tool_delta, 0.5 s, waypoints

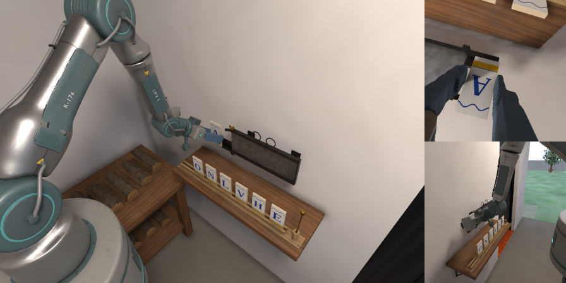R -54 617 802, 55 63 55, -70 -1 71, 54. Camera 840, -5 64 77, 100 7 0

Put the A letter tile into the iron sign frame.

R498497531501499499488
